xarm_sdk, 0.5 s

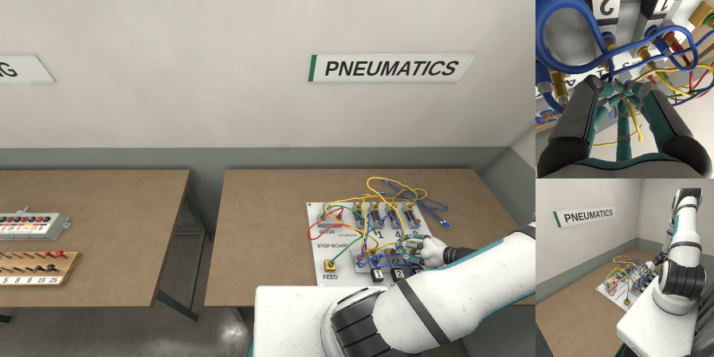R 362 -319 122, 52 48 -70, 56 43 71, 11, tips 0 -17 145, 9 -5 146, 8 7 145, -9 8 145, -12 -5 146. Base. Camera 18 184 934, 64 0 -77, 0 -100 0
arm.set_servo_cartesian([361.9, -319.0, 121.7, 134.8, -2.6, 130.3])
arm.set_gripper_position(57)
arm.move_thumb(0.0, -17.4, 144.7)
arm.move_index(9.0, -5.2, 145.7)
arm.move_middle(7.5, 6.8, 145.0)
arm.move_ring(-9.4, 8.1, 145.3)
arm.move_little(-12.2, -5.1, 145.8)
base.move(0.0, 0.0, 0.0)

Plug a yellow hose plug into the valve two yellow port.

arm.set_servo_cartesian([362.4, -317.5, 107.2, 136.3, -2.2, 130.2])
arm.set_gripper_position(215)
arm.move_thumb(0.0, 15.5, 116.7)
arm.move_index(-34.7, 11.9, 92.0)
arm.move_middle(-20.3, -28.7, 94.3)
arm.move_ring(19.6, -27.4, 94.6)
arm.move_little(32.7, 10.8, 93.9)
base.move(0.0, -0.1, 0.0)
